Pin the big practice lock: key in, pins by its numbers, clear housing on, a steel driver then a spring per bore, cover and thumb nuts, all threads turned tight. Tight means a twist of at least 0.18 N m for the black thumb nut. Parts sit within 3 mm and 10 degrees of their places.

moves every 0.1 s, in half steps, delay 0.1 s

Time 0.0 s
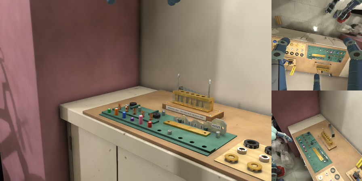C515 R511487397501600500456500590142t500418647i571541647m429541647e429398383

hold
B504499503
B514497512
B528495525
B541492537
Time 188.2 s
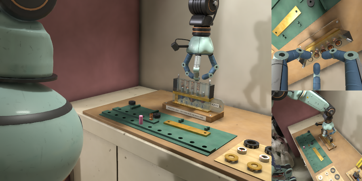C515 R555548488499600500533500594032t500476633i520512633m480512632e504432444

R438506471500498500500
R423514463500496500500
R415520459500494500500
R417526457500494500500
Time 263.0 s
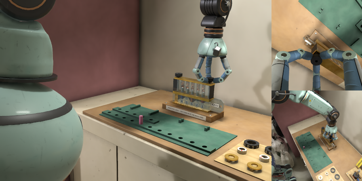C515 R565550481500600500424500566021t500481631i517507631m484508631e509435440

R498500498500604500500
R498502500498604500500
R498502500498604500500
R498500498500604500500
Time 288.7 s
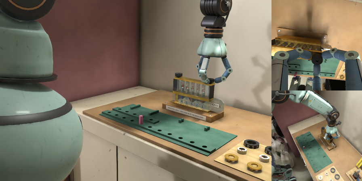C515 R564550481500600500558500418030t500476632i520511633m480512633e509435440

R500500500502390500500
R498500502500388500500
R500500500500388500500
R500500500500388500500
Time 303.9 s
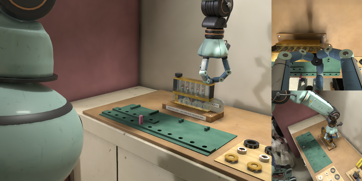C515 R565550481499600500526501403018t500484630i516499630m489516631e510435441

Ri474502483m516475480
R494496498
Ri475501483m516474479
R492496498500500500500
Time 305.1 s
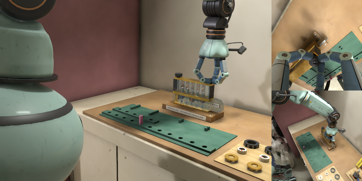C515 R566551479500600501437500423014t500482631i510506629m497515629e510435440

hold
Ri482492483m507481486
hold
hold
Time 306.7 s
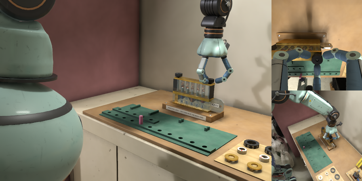C515 R564550481500600500543500410033t500476632i521513633m479513632e509435440

R500500500500406500500
R500500500500406500500
R500500500500406502500
R500500500500412502500
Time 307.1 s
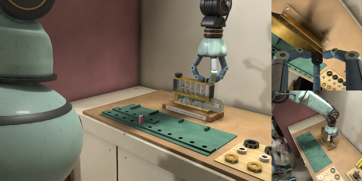C515 R564550481500600500591500458031t500476632i520512633m480512633e509435440

R500500500502446500500
R500500500502482500500
hold
hold
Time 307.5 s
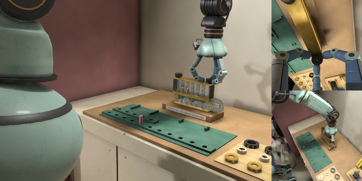C515 R564550481500600501600500490031t500476632i520512633m480512633e509435440

R500500500500504500500t500504500i496497500m504497500
R500500500500510500500
R500500500500516500500t500504500i496497500m505497500
R500500500498524500500t500503500i500500499m500500499
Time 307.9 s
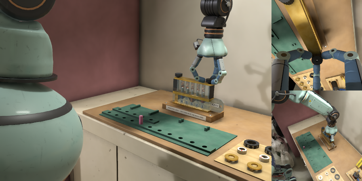C515 R564550481500600501599501485025t500480632i518510633m482510633e509435440

R500500500498552500500t500499500i499500499m501499499
R500500500500580500500t500506496i488494493m511493493
R500500500500594498500t500513491i479489485m520488485
R500500500498598498500t500518487i475486478m525485477
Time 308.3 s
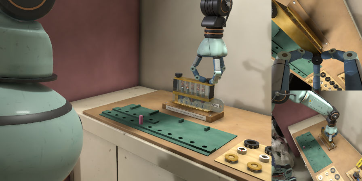C515 R565550481499600500583501444021t500481632i517508632m485510632e509435440

R498498500498596500500i474489479m523484478
R498498500500590500500i474493480m521481479
R500496500500556500500t500515489i472497480m518479479
R500496500500522500500i471500481m516476480
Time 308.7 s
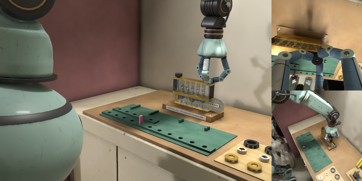C515 R565550481500600500531500405019t500483630i518499630m490516631e510435441

Ri473501482
Ri474502483m516474479
hold
R494496498500500498500i474503482m516473478
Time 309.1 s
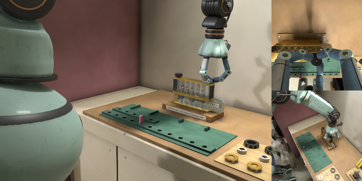C515 R565550481499600500526500403018t500483630i515500630m489516631e510435441

R494496498500526498500
R492496500500562500500t500516489m516473477
R492496500500584500500
R492496500498592500500t500517488i475501483m514470477
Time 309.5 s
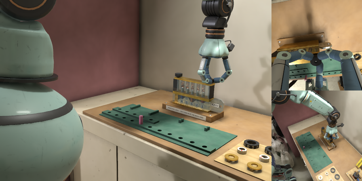C515 R566550481499600501497500400017t500482631i513503630m490516631e510435440

R490496502498594498500
R490496504498592498500i478502485m510468478
R488494506498566500500t500516489i481494483m514479482
R488494510500528500500
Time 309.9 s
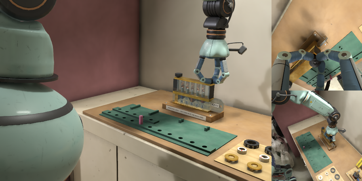C515 R566551480499600501436500423013t500483630i510504629m497516629e510435440

R490494510500508498500
Rm507480486
hold
R490494510
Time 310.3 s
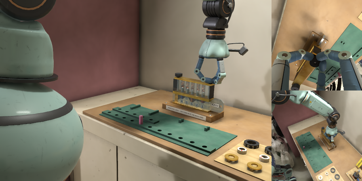C515 R566551480500600501431501428013t500483631i511501629m502515627e510435440

hold
R490494510498496500500t500508494i489497492m504490493
R490494510498492500500t500499500i499500500m501500500
R490494510498486500500t500498500i501501500m498501500
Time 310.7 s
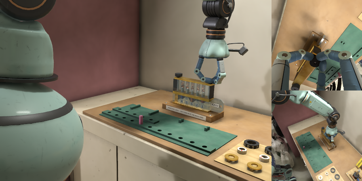C515 R566551480500600501431501427015t500482631i512501630m503516626e510435440

R492496508498480500500t500496500i502502500m496501500
R494498506498460500500t500493501i505506499m486505502
R496500504500426500500t500493502i505507500m480502505
R498500504500404500500t500496501i504507500m477498506
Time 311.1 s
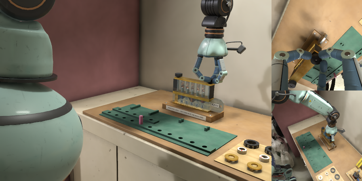C515 R564550481499600500450500413027t500476632i519506631m496520627e509435440

R500500502500398500500t500502500i503507501m488496504
R500500500502398500500i500503501m495494502
R500500498502398500500i499501501
R500500498500398500500i498499501m500496500
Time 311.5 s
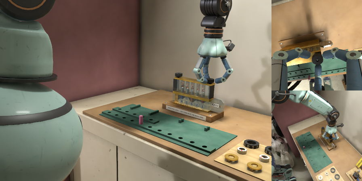C515 R564550481500600500523501403034t500476632i522512632m479514632e509434440

R500500500500396500500
R500500502500398502500
R500500500502400502500
R500500500502398500500
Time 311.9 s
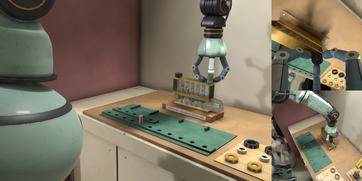C515 R564550481500600500584500446031t500476632i520512633m479512632e509435440

R500500500502398500500
R500500500500422500500
R500500500500462500500
R500500500
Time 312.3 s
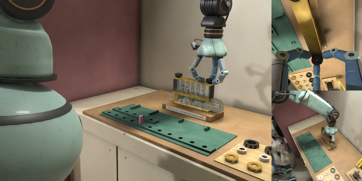C515 R564550481500600500600500503031t500476632i520511633m479512632e509435440

hold
hold
R500500500500504500500t500504500i495498500m504498500
R500500500500510500500
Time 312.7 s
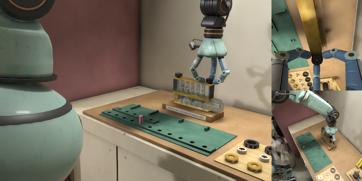C515 R564550481500600500600500507029t500477632i519511633m480511632e509434440

R500500500500516500500t500504500i495497500m504498500
R500500500500524500500t500503500i500499499m502499500
R500500500498552500500t500503500i500500499m499500500
R500500500498582500500t500502498i493497496m506496497
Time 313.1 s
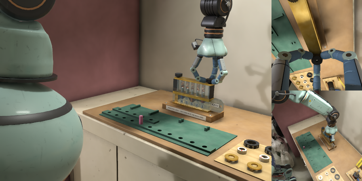C515 R564550481500600500599500484024t500481633i518509633m482511633e509435440

R500500500500594500500t500509493i482491488m516490489
R500500500500594500500t500516488i474487479m524486480
R500498500500596500500t500517488i473488478m523485478
R500498500498590498500i473492478m521483479
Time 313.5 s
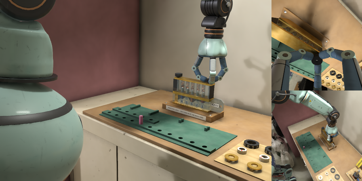C515 R565550481499600500571501430019t500483631i517503631m487513631e509435440

R498498498498558498500i473496480m519480480
Ri473499481m515476481
Ri473500481m513474481
Ri474502483m513473481
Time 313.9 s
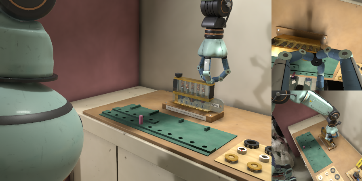C515 R566551481500600500543500410017t500484630i513498629m491517630e510435441

Ri477503484m512472481
R490494496500500500500
R488494496500524500500t500515489i480497483m516478482
R488494496500560500500
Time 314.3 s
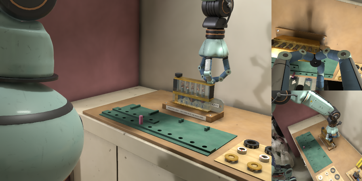C515 R566551482500600500536500407016t500484630i512498629m492518630e510436441

R488494496500584500500
R490494496500592498500
R490492496498594498500t500519488i476499482m511475484
R488492498498594498500
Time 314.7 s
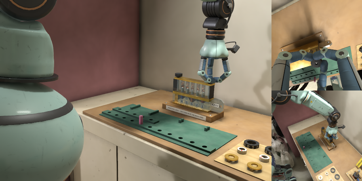C515 R566551481499600500471500404013t500485629i510492627m507515621e510436441

R488492498500568500500t500519489i476500483m503479494
R488496494500532500500t500519487i475498481m499491503
Rt500519487i474497480m499498507
Rt500519487i473496479m500498505
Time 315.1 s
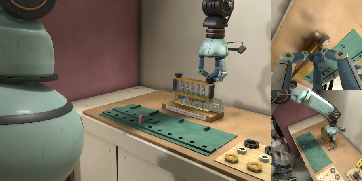C515 R566550482500600501443500418006t500490631i510494630m511495615e510436441

Rt500520486i472496477m501498503
Rt500521485i472495476m502498502
Rt500521484i471495475m502498501
Rt500518485i474494476m499500503
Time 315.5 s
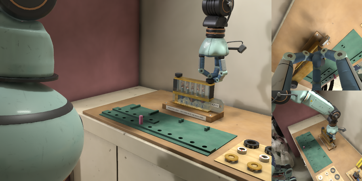C515 R566550483500600501443500418007t500491633i509495632m513492616e510435441

Rt500506492i486500487m487508510
Rt500491500i504510498m473516515
Rt500485501i513516501m470518516
Rt500485501i514519502m472517515
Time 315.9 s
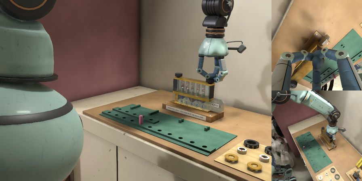C515 R566550482500600500443500418005t500485632i514495631m502498621e510435441

Rt500490500i510519501m473517511
Rt500497499i504510500m474516509
Rt500501499i499502500m476515509
hold
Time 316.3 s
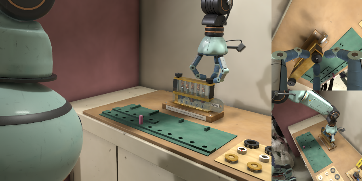C515 R564550481499600500443500418042t500474632i524515632m472517633e509435440

Rt500501500i498498500m503498500
Rm511493498
R500500500i499499500
hold
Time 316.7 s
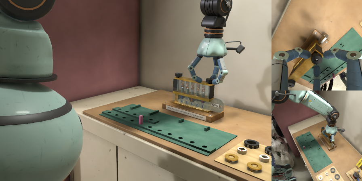C515 R564550481500600500443500418037t500475632i522513632m475514633e509435440

Rm503498499
hold
hold
hold
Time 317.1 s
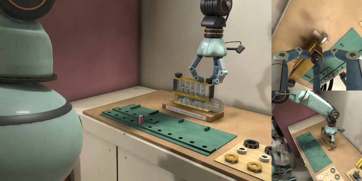C515 R564550481500600500443500418034t500475632i522513632m478513632e509435440

hold
hold
R500500500500458500500
R500500500500418500500
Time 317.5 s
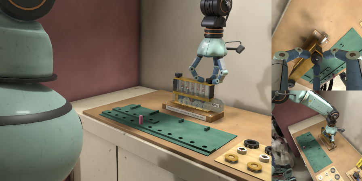C515 R564550481500600500453500412034t500475632i522513632m478513632e509435440

R500502500500402500500
R500502500502402500500
R500502500502400502500
R500500500500400500500
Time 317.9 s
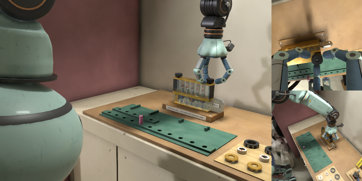C515 R564550481500600500525501403034t500475632i522513632m478513632e509435440

R500500500500402500500
R500500500500408500500
R500502500500442500500
hold
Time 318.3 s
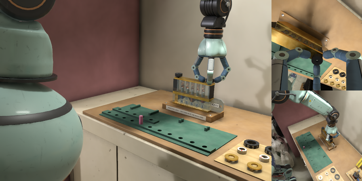C515 R564550481500600500576500435034t500475632i522513632m478513632e509435441

R500500500500496502500
hold
hold
R500500500500506500500t500504500i496498500m504498500
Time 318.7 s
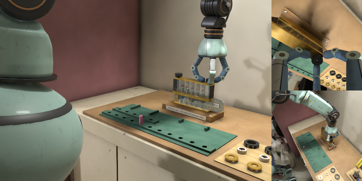C515 R564550481499600500577500437034t500475632i522513632m478513632e510435441

R500500500500510498500
R500500500500516498500t500504500i496497500m504498500
R500500500500524500500t500503500i496497500m504498500
R500500500500548500500t500503500i500499500m504498500
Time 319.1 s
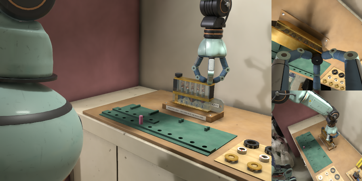C515 R564550481500600500569500428025t500480633i518510633m482510633e509435441

R500500500500572500500t500503500i500501500m500499500
R500500500500584500500t500501500m499500500
R500500500500584500500t500502497i493497496m505496496
R500500500500586500500t500506495i487493492m512493492
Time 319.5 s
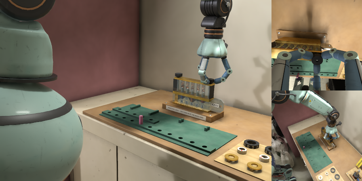C515 R564550481500600500526500403025t500481633i519511633m483510633e509435440

R500500500498580500500t500509494i484491490m515491490
R500500500498550500500t500507496i487494492m511493493
Rt500508495i485496491m510490492
R500498500t500509495i484497491
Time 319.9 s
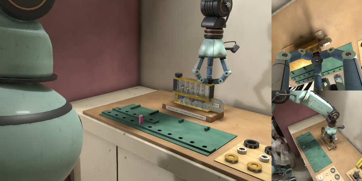C515 R564551481499600500480500402021t500482631i518506632m487512631e510435441

Rm509488492
hold
hold
hold
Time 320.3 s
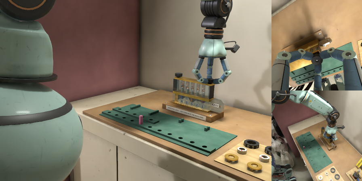C515 R564550481499600500481500402021t500482631i518506632m487512632e510435441

Ri483498491m509487491
hold
hold
Ri483499491m509486491
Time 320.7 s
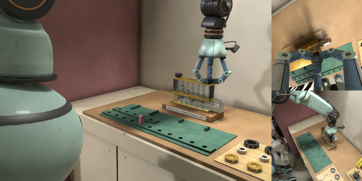C515 R565550481499600500481500402021t500482631i518506632m486511632e510435441

hold
hold
R498498500500510500500
R498498500500546498500t500510494i481498490m510484490
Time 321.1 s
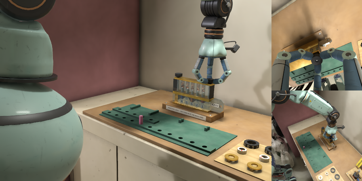C515 R564550481499600500479500402021t500482631i517507632m486511632e510435440

R498498500500578498500i481498489m510484489
R500498502500562500500t500511493i483495489
hold
R500498500500506500500
